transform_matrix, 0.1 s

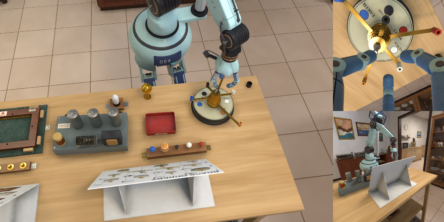R 380 142 175, 0 0 -100, -23 97 0, 41, tips 0 -28 147, 25 14 146, -25 14 146. Base. Camera 1021 -271 1128, -51 14 -85, 26 96 0
matrix: -0.973 -0.230 0.002 0.380 -0.230 0.973 -0.002 0.142 -0.001 -0.002 -1.000 0.175; gripper: 0.041; thumb: 0.000 -0.028 0.147; index: 0.025 0.014 0.146; middle: -0.025 0.014 0.146
base: 0.000 0.000 0.000

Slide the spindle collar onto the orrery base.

matrix: -0.971 -0.238 -0.004 0.366 -0.238 0.971 -0.003 0.186 0.005 -0.002 -1.000 0.164; index: 0.024 0.014 0.146; middle: -0.025 0.014 0.147
